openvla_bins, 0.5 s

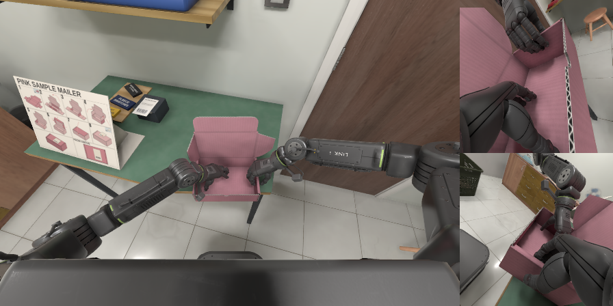R 103 108 653, -3 67 75, -100 -4 -1, 18, tips 15 24 104, 18 54 105, 4 54 105, -11 55 102, -24 55 91. L -52 116 701, 1 54 84, -81 49 -31, 81, tips 12 10 103, 18 -87 105, 4 -91 103, -11 -90 102, -24 -88 86. Base. Head 0 56. Camera 1439, 0 -56 -83

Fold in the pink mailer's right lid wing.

166 105 112 151 99 186 189 127 116 128 128 139 128 128 139 128 128 139 128 128 142 127 128 128 128 128 128 128 255 128 128 128 128 128 128 128 128 128 128 128 128 128 128 128 128 128 128 128 128
